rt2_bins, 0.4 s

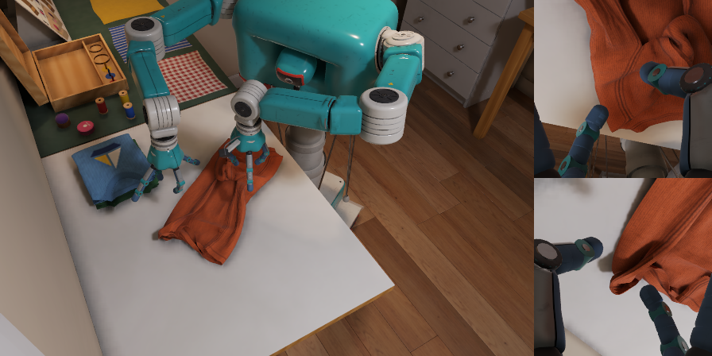R 585 -92 109, 13 -1 -99, 19 98 1, 46, tips 0 -29 123, 95 0 109, 0 30 123, -97 0 108. L 421 35 109, 0 -8 -100, 62 -78 6, 40, tips 0 26 123, 96 0 108, 0 -27 123, -96 0 108. Base. Camera 1077 497 982, -55 -34 -76, -53 85 0

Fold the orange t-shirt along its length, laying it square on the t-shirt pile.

0 165 151 111 120 111 163 162 128 128 128 128 128 128 128 128 128 128 128 128 114 73 110 135 126 94 195 128 126 127 127 128 128 128 131 127 128 128 128 128 128 128
